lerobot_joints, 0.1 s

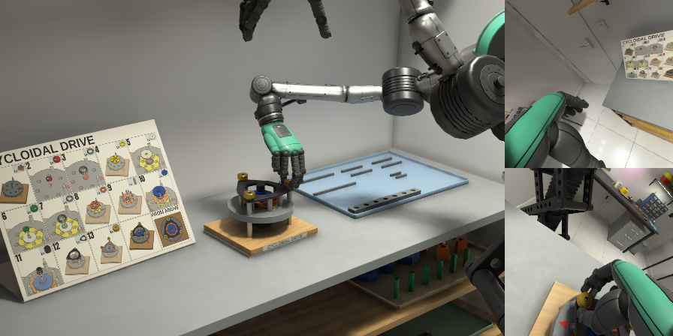R joints 55 39 -36 55 85 -109 -112, 494 -324 930, 1 0 -100, -49 87 0, 21, tips 15 28 124, 24 65 126, 6 64 126, -10 40 66, -22 39 60. L joints 98 27 -38 79 52 -115 30, 540 188 1366, 0 1 -100, -100 0 0, 96, tips 15 12 123, 21 -106 124, 4 -106 125, -13 -107 122, -28 -104 102. Torso joints 328. Base. Camera 624 1384 1572, -3 -94 -34, -100 3 0
{"right_j1.pos": 55.1, "right_j2.pos": 38.8, "right_j3.pos": -36.3, "right_j4.pos": 55.0, "right_j5.pos": 85.2, "right_j6.pos": -109.1, "right_j7.pos": -111.6, "right_grip.pos": 22, "right_thumb_x.pos": 15.0, "right_thumb_y.pos": 28.2, "right_thumb_z.pos": 124.1, "right_index_x.pos": 23.9, "right_index_y.pos": 65.0, "right_index_z.pos": 125.9, "right_middle_x.pos": 6.2, "right_middle_y.pos": 63.6, "right_middle_z.pos": 125.5, "right_ring_x.pos": -10.2, "right_ring_y.pos": 40.2, "right_ring_z.pos": 66.0, "right_little_x.pos": -21.7, "right_little_y.pos": 38.8, "right_little_z.pos": 59.7, "left_j1.pos": 98.0, "left_j2.pos": 26.8, "left_j3.pos": -38.4, "left_j4.pos": 79.2, "left_j5.pos": 51.8, "left_j6.pos": -115.1, "left_j7.pos": 30.2, "left_grip.pos": 100, "left_thumb_x.pos": 15.1, "left_thumb_y.pos": 12.0, "left_thumb_z.pos": 123.1, "left_index_x.pos": 21.1, "left_index_y.pos": -105.7, "left_index_z.pos": 124.2, "left_middle_x.pos": 4.0, "left_middle_y.pos": -106.2, "left_middle_z.pos": 125.3, "left_ring_x.pos": -12.5, "left_ring_y.pos": -106.9, "left_ring_z.pos": 121.5, "left_little_x.pos": -28.1, "left_little_y.pos": -104.4, "left_little_z.pos": 102.2, "t1.pos": 328.1, "forward.pos": 0.0, "left.pos": 0.0, "turn_left.pos": 0.0}

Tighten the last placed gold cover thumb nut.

{"right_j1.pos": 53.9, "right_j2.pos": 39.5, "right_j3.pos": -35.2, "right_j4.pos": 56.4, "right_j5.pos": 85.8, "right_j6.pos": -107.8, "right_j7.pos": -108.8, "right_grip.pos": 18, "right_thumb_x.pos": 16.0, "right_thumb_y.pos": 28.2, "right_thumb_z.pos": 124.1, "right_index_x.pos": 23.9, "right_index_y.pos": 62.0, "right_index_z.pos": 124.9, "right_middle_x.pos": 6.2, "right_middle_y.pos": 62.6, "right_middle_z.pos": 124.5, "right_ring_x.pos": -10.2, "right_ring_y.pos": 40.2, "right_ring_z.pos": 66.1, "right_little_x.pos": -21.5, "right_little_y.pos": 38.7, "right_little_z.pos": 59.7, "left_j1.pos": 98.0, "left_j2.pos": 26.8, "left_j3.pos": -38.4, "left_j4.pos": 79.2, "left_j5.pos": 51.7, "left_j6.pos": -115.2, "left_j7.pos": 30.2, "left_grip.pos": 100, "left_thumb_x.pos": 15.1, "left_thumb_y.pos": 12.0, "left_thumb_z.pos": 123.1, "left_index_x.pos": 21.1, "left_index_y.pos": -105.7, "left_index_z.pos": 124.2, "left_middle_x.pos": 4.0, "left_middle_y.pos": -106.2, "left_middle_z.pos": 125.3, "left_ring_x.pos": -12.5, "left_ring_y.pos": -106.9, "left_ring_z.pos": 121.5, "left_little_x.pos": -28.1, "left_little_y.pos": -104.4, "left_little_z.pos": 102.2, "t1.pos": 328.0, "forward.pos": 0.0, "left.pos": 0.0, "turn_left.pos": 0.0}
